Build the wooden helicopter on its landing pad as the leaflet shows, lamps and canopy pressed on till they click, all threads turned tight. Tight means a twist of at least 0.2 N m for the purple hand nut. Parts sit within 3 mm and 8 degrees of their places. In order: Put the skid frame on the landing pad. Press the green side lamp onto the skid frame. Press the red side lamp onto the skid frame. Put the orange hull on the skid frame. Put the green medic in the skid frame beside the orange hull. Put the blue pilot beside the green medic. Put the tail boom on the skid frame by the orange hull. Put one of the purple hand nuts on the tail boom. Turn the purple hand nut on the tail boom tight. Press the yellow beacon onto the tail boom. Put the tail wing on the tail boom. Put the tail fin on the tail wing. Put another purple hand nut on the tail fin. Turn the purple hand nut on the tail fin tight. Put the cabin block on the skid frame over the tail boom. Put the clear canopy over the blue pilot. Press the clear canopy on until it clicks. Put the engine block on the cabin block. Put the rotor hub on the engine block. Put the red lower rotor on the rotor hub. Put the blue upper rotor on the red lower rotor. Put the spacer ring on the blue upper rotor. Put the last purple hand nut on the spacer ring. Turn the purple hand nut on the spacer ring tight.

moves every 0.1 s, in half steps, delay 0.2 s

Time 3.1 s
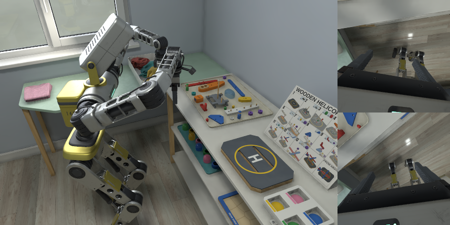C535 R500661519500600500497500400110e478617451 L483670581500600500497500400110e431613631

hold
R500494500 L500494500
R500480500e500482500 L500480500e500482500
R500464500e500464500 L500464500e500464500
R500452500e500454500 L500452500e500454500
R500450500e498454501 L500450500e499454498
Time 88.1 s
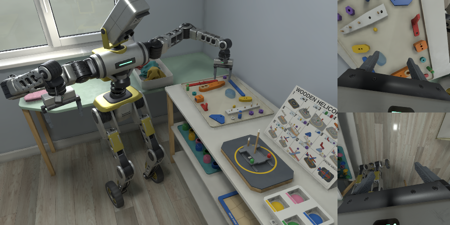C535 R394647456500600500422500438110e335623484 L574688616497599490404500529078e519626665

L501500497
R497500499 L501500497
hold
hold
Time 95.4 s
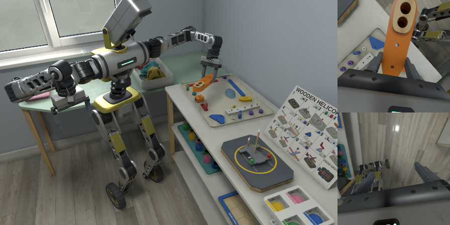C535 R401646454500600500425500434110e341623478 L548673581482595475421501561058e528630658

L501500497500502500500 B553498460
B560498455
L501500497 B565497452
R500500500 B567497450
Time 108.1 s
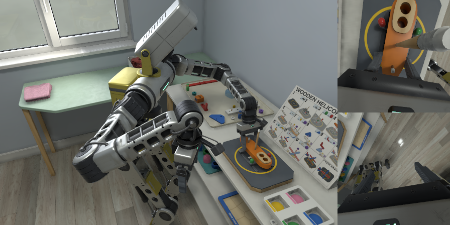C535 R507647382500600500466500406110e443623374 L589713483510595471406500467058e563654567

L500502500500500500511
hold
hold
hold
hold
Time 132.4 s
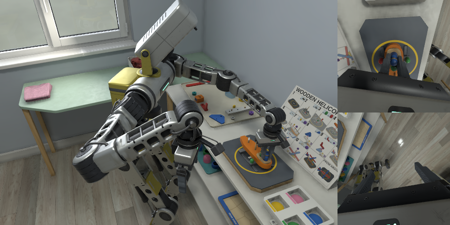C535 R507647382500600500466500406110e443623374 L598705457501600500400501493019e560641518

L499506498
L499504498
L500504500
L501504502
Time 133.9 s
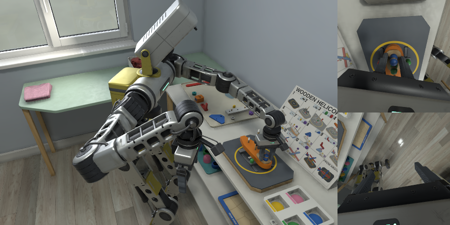C535 R507647382500600500466500406110e443623374 L598708457501600500400501493033e559642517

L501410502500500500530e510448506
L499394507e510440515
L498396519e512444528
L498422550498512501500e524456566
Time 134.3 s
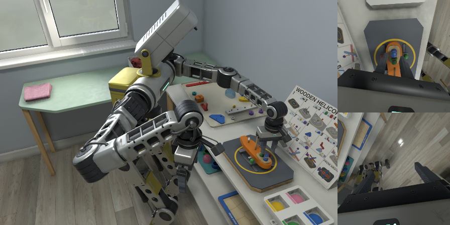C535 R507647382500600500466500406110e443623374 L598695457501600500400501493035e561635519

L496450582496524500500e534472608
L496474605492530502500
L494486610492534502500
L492494611493534504500
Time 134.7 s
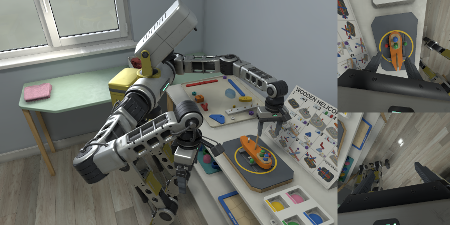C535 R507647381500600500466500406110e443623374 L597678467501600498400501502063e566626533

L492496611493534504500
L493498613493534504500e487508614
L492502611493536504500e479508606
L491508609493534504500e470510602
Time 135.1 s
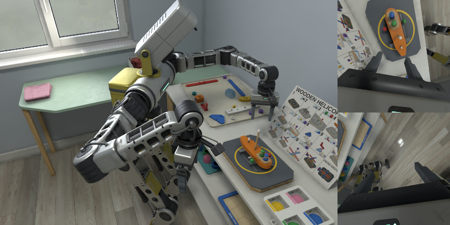C535 R507647382500600500466500406110e443623374 L596675490499600492403501526063e568627560

L493516608494534505500e466516593
L495526607494534505500e460518587
L493536604496534504500
L490548601496534506500
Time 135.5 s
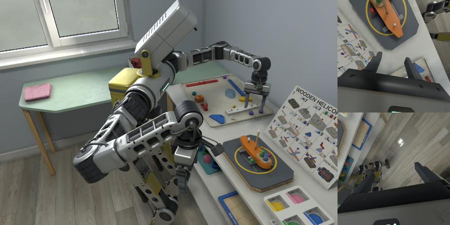C535 R507647382500600500466500406110e443623374 L594677513494599487413501549063e562629582

L492552597495534507500
L494554597494534505500
L492554597496534504500
L492556597496534506500
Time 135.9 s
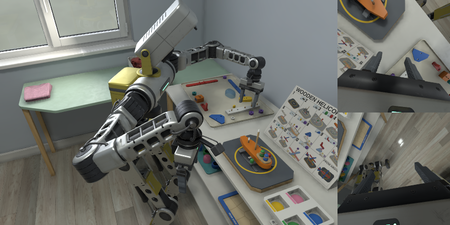C535 R507647382500600500466500406110e442623374 L593686535486598485428500569063e553634597

L492556597496534506500
L492556597496534506500
L492552593496532506500
L493546581498528505500
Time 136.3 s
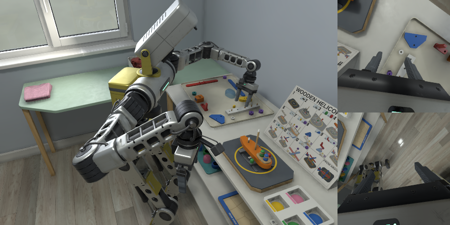C535 R507647382500600500466500406110e442623374 L591698556478597486447500585063e545637606

L495538567500524504500
L496528546500518504500
L497518530499512503500
L498508514
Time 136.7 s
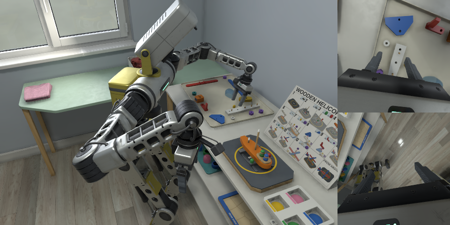C535 R507647382500600500466500406110e443623374 L590708573472595490466500594063e541639609

L501502506
hold
hold
hold
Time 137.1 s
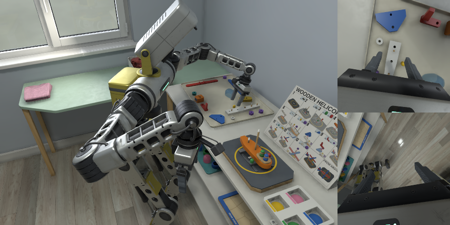C535 R507647382500600500466500406110e443623374 L589710578470595491471500596063e541639609

hold
hold
L501500497
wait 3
L504512503502500499493e507494496
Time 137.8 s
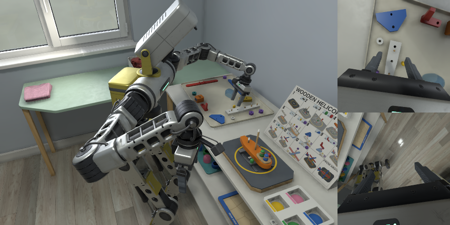C535 R507647382500600500466500406110e443623374 L589710577470595491471500596063e541640609

L509528505e511504490
L508544503e512514488
L501556502e510516488
L501552502
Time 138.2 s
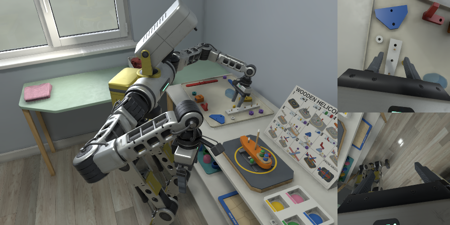C535 R507647382500600500466500406110e443623374 L591714578471595491471500596056e542640608

L500540500
L500530500
L500522500
hold
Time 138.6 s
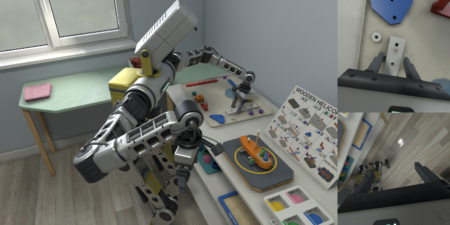C535 R507647382500600500466500406110e443623374 L591724578470595491471499596056e545643605

L500504500
L500500500
L500500500500500500460
L500498500500500500460
L500500500500500500460
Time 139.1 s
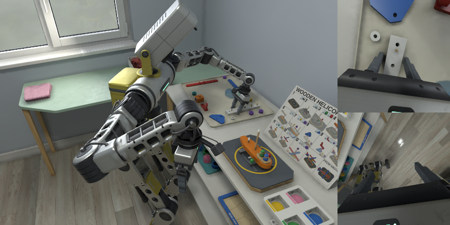C535 R507647382500600500466500406110e443623374 L591726578471595491471499596056e545644605

L500500500500500500490
L500500500500500500490
L500500500500500500490
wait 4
L501482497
L500464491500498500500
L499444471500492500500
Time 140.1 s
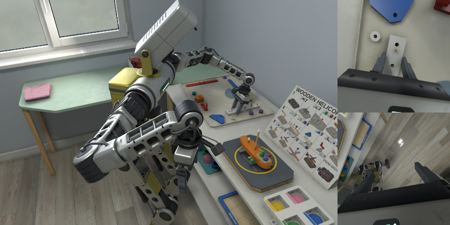C535 R507647382500600500466500406110e443623374 L591726578470595491471499596041e545644605

L498434450500484500500
L498432428500470500500
L496438415500458500500
L497440408500452500500
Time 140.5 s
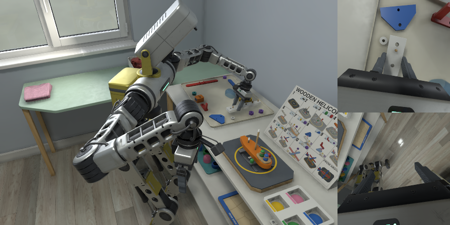C535 R507647382500600500466500406110e443623374 L590716572471595490465499594041e544641606

L499440407498450501500e510482493
L499442407498450501500
L499442407500448500500
L497442408500448500500
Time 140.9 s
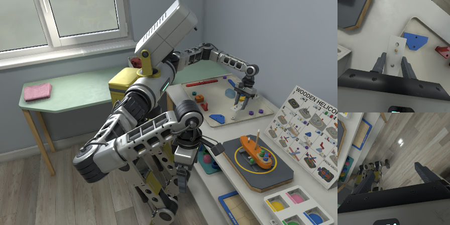C535 R507647382500600500466500406110e443623374 L590702553476595481436500577041e545638605

L499440409500450500500
L498440410500450500500
L499440409500450500500
L499444409500448500500e531478464
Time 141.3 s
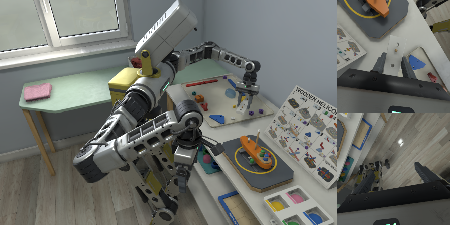C535 R507647382500600500466500406110e443623374 L589690534485595474413500549041e549636601

L499446409497448499500e531474455
L500454404499450498500e534474447
L498466401500450500500
L500476400500450500500
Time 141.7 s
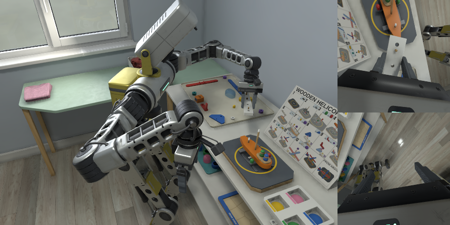C535 R507647382500600500466500406110e443623374 L589678514496595470401500513041e556631593

L500486404498452501500
L499498416498464501500
L498508432500476500500
L497516459500488500500
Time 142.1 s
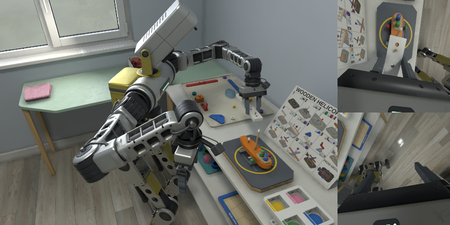C535 R507647382500600500466500406110e443623374 L589672493507595470402500478041e563627578

L497520481e504498485
L500514496e500498500
hold
hold
